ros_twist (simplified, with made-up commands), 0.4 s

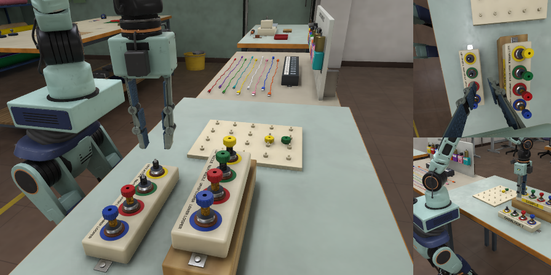R 427 -270 1029, 0 0 -100, 99 17 0, 34. Base. Camera 661 -720 1277, -26 85 -46, 96 27 -3

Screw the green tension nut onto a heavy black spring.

twist: {linear: {x: 0.073, y: 0.096, z: 0.023}, angular: {x: -0.02, y: 0.00, z: 0.68}}
gripper: {position: 0.034}
cmd_vel: {linear: {x: 0.000, y: 0.000}, angular: {z: 0.000}}
